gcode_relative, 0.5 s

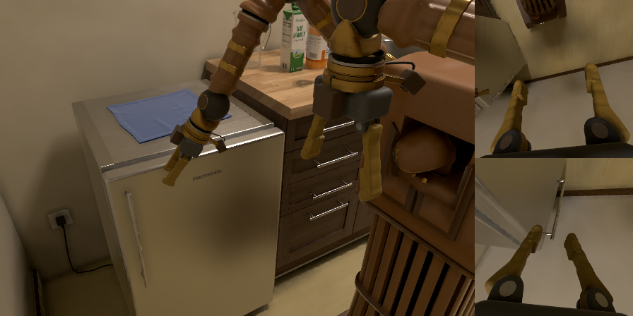R 528 -388 863, 48 -24 -84, 37 93 -5, 41. L 425 44 1083, 0 0 -100, 0 100 0, 100. Camera 744 334 1343, -42 -75 -51, -87 49 0

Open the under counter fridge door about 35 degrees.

T1 G91 G1 X45.2 Y-5.7 Z-57.2 A-1.7 B-8.5 C-5.3 S38.1
